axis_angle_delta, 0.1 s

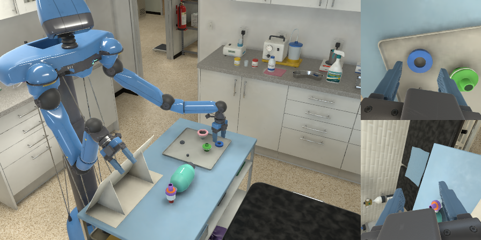R 544 -218 336, 77 0 -64, -55 -50 -67, 64. L 599 533 57, 0 0 -100, -24 -97 0, 66. Base. Camera 1344 -976 1222, -48 70 -52, 83 55 -2

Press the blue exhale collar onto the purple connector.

right position: 0.0 0.1 0.0
left position: 0.2 0.1 -3.0
base: 0.0 0.0 0.0
